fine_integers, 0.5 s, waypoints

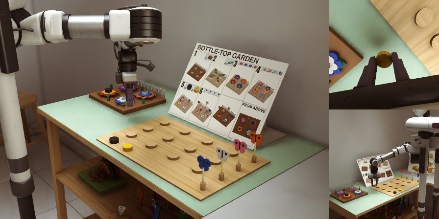R 664 -30 81, 1 -1 -100, -64 -77 0, 30. Base. Camera -360 -993 601, 73 57 -37, 61 -79 0
66438,-2951,8097,29462,-10699,155,3025,0,0,0

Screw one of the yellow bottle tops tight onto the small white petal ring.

73713,5667,9269,31327,687,202,2713,38,34,1
